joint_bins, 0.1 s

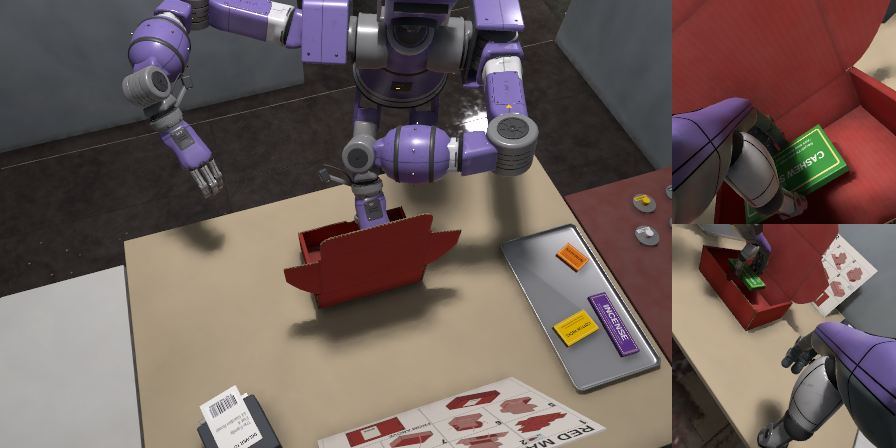R joints 71 105 -34 101 130 -66 -49, 413 -430 974, 0 0 -100, 69 72 0, 75, tips 15 2 124, 21 91 125, 4 91 125, -13 93 122. L joints 130 6 -98 101 59 -99 115, 514 -59 880, 3 2 -100, -93 -37 -4, 53, tips 15 -11 124, 21 -78 125, 4 -79 125, -12 -79 122. Torso joints 319. Base. Camera 1065 -63 1889, -51 -6 -86, -9 100 -2

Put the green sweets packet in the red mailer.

128 128 128 128 128 128 128 199 128 128 128 128 128 128 128 128 128 128 128 128 122 127 124 127 122 130 130 102 128 128 128 128 128 128 128 128 128 128 128 128 128 128 128 128
